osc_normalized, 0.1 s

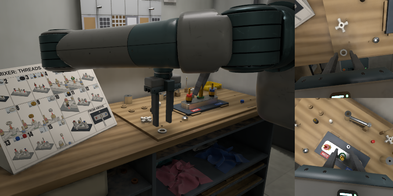R 606 -156 87, 29 16 -94, 46 -89 -1, 48. L 457 153 55, 0 0 -100, 5 -100 0, 48. Base. Camera -225 639 398, 81 -50 -29, -53 -85 0

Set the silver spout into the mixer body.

[0.095, 0.026, 0.008, 0.028, 0.047, -0.279, 0.25, 0.000, 0.000, 0.000, 0.000, 0.000, 0.000, 0.24, 0.000, 0.000, 0.000]
